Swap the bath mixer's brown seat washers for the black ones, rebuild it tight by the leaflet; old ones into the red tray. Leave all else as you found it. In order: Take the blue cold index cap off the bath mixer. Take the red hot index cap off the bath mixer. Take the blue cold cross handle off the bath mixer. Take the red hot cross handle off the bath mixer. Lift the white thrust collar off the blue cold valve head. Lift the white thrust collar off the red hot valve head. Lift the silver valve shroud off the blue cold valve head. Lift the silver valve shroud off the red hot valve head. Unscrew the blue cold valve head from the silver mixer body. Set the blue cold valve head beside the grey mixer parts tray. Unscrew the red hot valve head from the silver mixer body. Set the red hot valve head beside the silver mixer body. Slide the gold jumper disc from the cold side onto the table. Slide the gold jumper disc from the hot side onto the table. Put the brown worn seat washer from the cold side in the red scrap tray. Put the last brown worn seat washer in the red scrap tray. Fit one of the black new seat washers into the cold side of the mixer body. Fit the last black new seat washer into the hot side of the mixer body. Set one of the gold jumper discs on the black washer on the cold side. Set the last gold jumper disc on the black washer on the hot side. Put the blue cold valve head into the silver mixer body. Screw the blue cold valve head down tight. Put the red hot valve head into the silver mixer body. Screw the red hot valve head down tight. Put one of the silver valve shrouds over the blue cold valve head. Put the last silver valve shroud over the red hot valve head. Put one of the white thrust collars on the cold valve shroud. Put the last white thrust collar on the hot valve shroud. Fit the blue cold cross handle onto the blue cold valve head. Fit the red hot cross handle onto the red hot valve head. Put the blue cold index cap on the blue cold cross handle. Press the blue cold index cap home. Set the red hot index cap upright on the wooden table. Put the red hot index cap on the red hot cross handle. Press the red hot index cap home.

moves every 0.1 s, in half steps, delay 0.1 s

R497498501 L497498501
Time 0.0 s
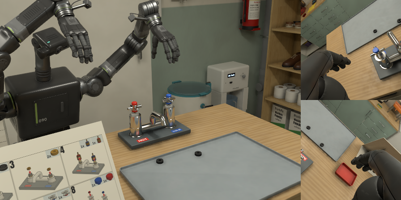C520 R437554514500600500561500421096t515488623i521606624m504606625r487607622l472604602e366549499 L509571571500600500439500579096t515512623i521394624m504394625r487393622l472396602e478567652

R496492502 L496492502
R492480504498500499500e497482508 L495480504498500499500e494482506
R491464506e491466511 L492464504e488460511
R490452508e488452514 L491450506e484442513
R492446504e491448518 L492444504e485436509
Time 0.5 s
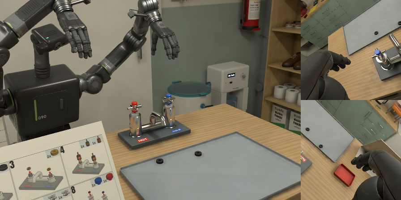C520 R437549515500600499561499421096t515488623i521606624m504606625r487607622l472604602e365545500 L509566572501600499439501579096t515512623i521394624m504394625r487393622l472396602e476563653

R497442501e493446522 L496440502e485434505
R500448500e493450517 L498448499e487438506
R498452499e493452514 L498452499e488442507
R498454499498500499500e491452513 L498454499498500499500e490444508
R497456498e492454512 L497454501e490446508
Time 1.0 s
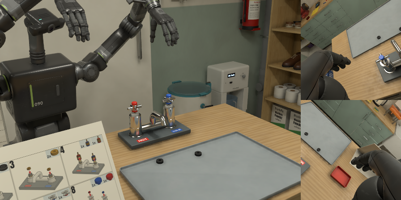C520 R436535516500600499561500421096t515488623i521606624m504606625r487607622l472604602e362532505 L508552573500600499439501579096t515512623i521394624m504394625r487393622l472396602e472546655

R496456499e495456511 L497454501e492446504
R497456498e495456511 L498456499e493448503
R498460499e495456511 L498458496e493448503
R499460497e495456511 L499460497e494450501
R499460497502500501500e498458511 L498460499e494450501
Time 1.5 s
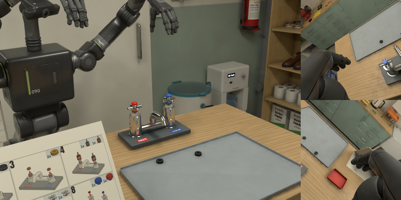C520 R437525515500600499561499421096t515488623i521606624m504606625r487607622l472604602e360520508 L508541572501600499439501580096t515512623i521394624m504394625r487393622l472396602e470532656

R499458497e498458511 L499458497500500500500e496450499
R499462497e497458508 L499460497502500501500e498452499
R501468496e495460504 L499468497e499454502
R499482494e496472499 L499480497e499470504
R499494494 L501492496e502488501
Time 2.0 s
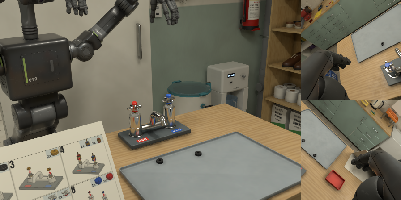C520 R437516515500600500561500421096t515488623i521606624m504606625r487607622l472604602e359509510 L509532572500600500439500580096t515512623i521394624m504394625r487393622l472396602e469519656

L499500497e503502499
hold
hold
hold
hold
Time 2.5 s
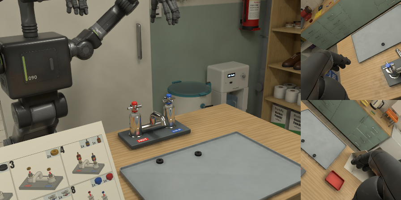C520 R438516514500600500561500421096t515488623i521606624m504606625r487607622l472604602e359508509 L509532571500600500439500580096t515512623i521394624m504394625r487393622l472396602e469517656

L496496499 B502501493
B506503477
B510505460
B512506451
B512506452
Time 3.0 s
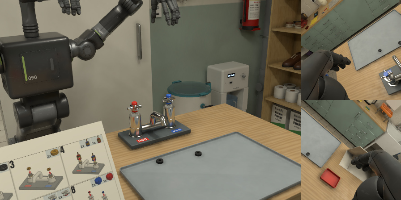C520 R433515507500600499554499416096t515488623i521606624m504606625r487607622l472604602e355508509 L509532558500600499446501584096t515512623i521394624m504394625r487393622l472396602e475517649

B509505463
R493496503 B504503481
hold
hold
hold
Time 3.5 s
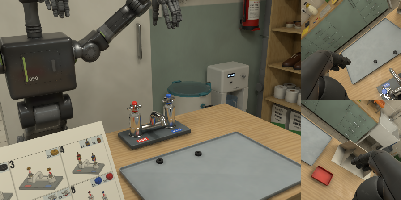C520 R429515500500600500546500411096t515488623i521606624m504606625r487607622l472604602e350508508 L509532544500600500454500589096t515512623i521394624m504394625r487393622l472396602e484517634

hold
hold
hold
hold
hold
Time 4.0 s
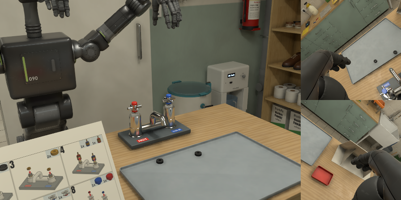C520 R429516500500600500546500411096t515488623i521606624m504606625r487607622l472604602e350508508 L509532544500600500454500589096t515512623i521394624m504394625r487393622l472396602e484517634

L498512499500504500500t500499500i500501500m500502500r500502500l500501501
L502532494500510500500t500493501i500507501m500507500r500507500l500505503
L506562487500518500500t500489501i500512501m500512500r500512500l500508504
L510584481500524500500t500485501i500514501m500512500r500512500l501508504
L511600479500528500500t500487500i500512500m500512500r500512500l501508504
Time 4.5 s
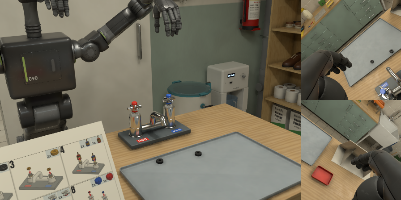C520 R428515500500600500546500411096t515488623i521606624m504606625r487607622l472604602e350508508 L510541542500600500462500593084t515503624i521405625m504404625r488403622l472402606e487521635

L513606477500530500500t500496500i500501500m500501500r500506500l500506503
L511610476500530500500t501481499i500509500m500506500r500506500l500507502
L511610476500530500500t500496500i500504500l500505501
L511604479498530499500r500503500l500502500
L510596481498528499500m500502500
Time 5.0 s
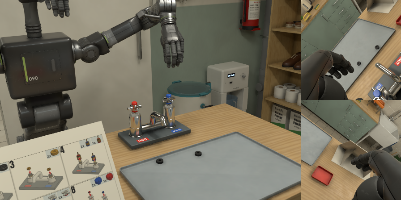C520 R429515500500600500546500411096t515488623i521606624m504606625r487607622l472604602e350508508 L514570536500600500488500599056t516486624i521417626m504414625r488414622l473416610e495535634

L507572486498520499500m500501500l500502500
L504546491500512500500l499497499
L499520497500506500500t500501500l499495498
Ll499494498
Ll499495498
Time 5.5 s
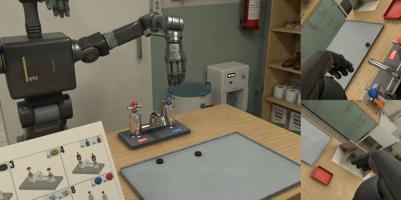C520 R429515500500600500546500411096t515488623i521606624m504606625r487607622l472604602e350508508 L516584533500600500502500600060t515490624i521416626m504415625r488415622l473417611e498540631

hold
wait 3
L496494499
hold
hold
hold
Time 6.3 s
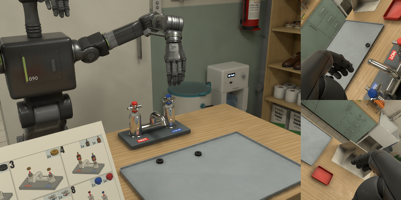C520 R429515500500600500546500411096t515488623i521606624m504606625r487607622l472604602e350508508 L516583533500600500502500600060t515491624i521416626m504415625r488415622l473417611e498540631

L497498501500496500500
L496502502500488500500
L495508504498480499500
L494512506498472499500
L494512506500466500500
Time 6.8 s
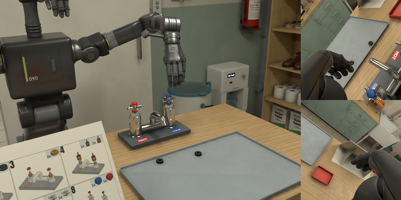C520 R429515500500600500546500411096t515488623i521606624m504606625r487607622l472604602e350508508 L516585534500600500491500600060t515491624i521416626m504415625r488415622l473417611e497541633

L495514504500462500500
L493516503500462500500
L492516504500462500500
L494514506500462500500
L494514506500462500500
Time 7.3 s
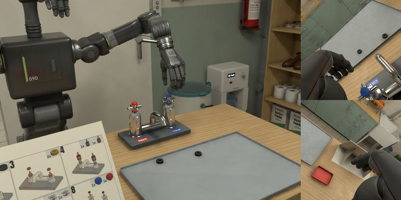C520 R429515500500600500546500411096t515488623i521606624m504606625r487607622l472604602e350508508 L515589535500600500459500591060t515491624i521416626m504415625r488415622l473417611e496539635

L495514504500464500500
L495514504501466498500
L495510504501474498500
L496506502500484500500
hold
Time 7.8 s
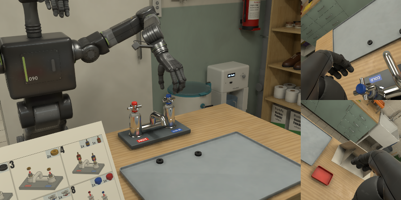C520 R429515500500600500546500411096t515488623i521606624m504606625r487607622l472604602e350508508 L514593536501600500435501576060t515491624i521416626m504415625r488415622l473417611e495534633

L497498501500498500500
hold
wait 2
Lt500501500i500499500
Lt500505501i501493501m500497501r500507499l500502500
Lt500513501i502486501m501490501r500527489l502516498
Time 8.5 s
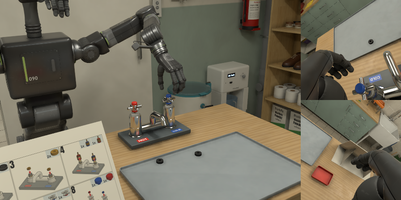C520 R429515500500600500546500411096t515488623i521606624m504606625r487607622l472604602e350508508 L514593536500600499434501575061t515491624i521415626m504415625r488415622l473417611e495534633

Lt500517499i502485499m502483500r502543465l505538482
Lt500515497i502487497m502483499r503534451l505540459
Lt500509498i501492498m501489499r502514460l503522456
Ll500504471
Ll500499491
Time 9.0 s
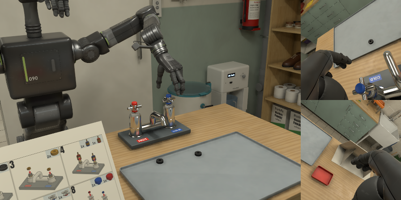C520 R429515500500600500546500411096t515488623i521606624m504606625r487607622l472604602e350508508 L514593536500600499434501575096t515512623i524394624m506395625r490460569l479463568e495534633

Lr500500498l501500498
L497500501t500495501i500505501m500505500r500500499l501499497
L497502501t500489501i500511501m500511500
L497504501t500487501i500512501m500512500
L497506501t500487500i500512500m500512500l500500499
L499508502502498501500t500488500i500511500m500512500
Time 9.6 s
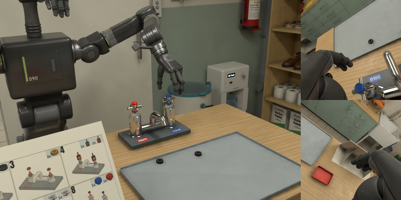C520 R429515500500600500546500411096t515488623i521606624m504606625r487607622l472604602e350508508 L514594536500600499434501575082t515502624i524405626m506404625r490460566l479461560e495534633

L499512502t500487500i500511500m500512500
L497512501t500487500i500511500m500512500
L497514501t500489500i500511500m500512500
L497512501t500490500i500511500m500511500
L497510501t500499500i500502500m500502500
